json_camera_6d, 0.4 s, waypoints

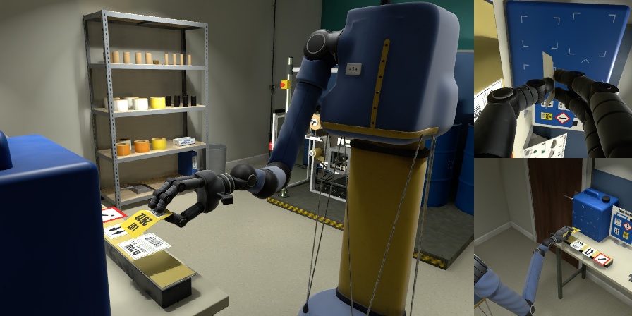R -176 119 800, -74 25 -63, -6 -95 -31, 0, tips 0 -9 176, 15 9 178, -15 9 178. Base. Camera 482, 1 -97 -25
{"arm": {"position": [-0.176, 0.119, 0.800], "rotation": [0.675, 0.192, -0.713, -0.055, -0.950, -0.308], "gripper": 0.000, "thumb": [0.000, -0.009, 0.176], "index": [0.015, 0.009, 0.178], "middle": [-0.015, 0.009, 0.178]}, "base": [0.000, 0.000, 0.000]}

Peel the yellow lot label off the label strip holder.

{"arm": {"position": [-0.255, 0.095, 0.790], "rotation": [0.679, 0.190, -0.709, 0.157, -0.981, -0.112], "gripper": 0.000, "thumb": [0.000, -0.005, 0.174], "index": [0.015, 0.006, 0.177], "middle": [-0.015, 0.006, 0.177]}, "base": [0.000, 0.000, 0.000]}
